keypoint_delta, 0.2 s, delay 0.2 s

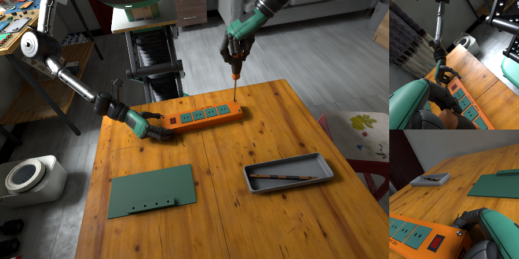R -161 532 477, 76 55 34, 40 1 -92, 68, tips 15 7 124, 24 91 125, 6 90 125, -10 43 56, -22 42 51. L 94 341 559, -2 100 -5, 100 3 7, 24, tips 16 -28 124, 23 -65 125, 6 -67 126, -10 -43 56, -21 -38 54. Base. Camera 1237, -8 77 64, 99 10 0

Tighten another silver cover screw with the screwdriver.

R500500499506500488495500515t502529496i499484500m500485498r500499500l500500500 L509502492467500486514500533t501473491i498512496m500515494r500500500l501500500 B500500500
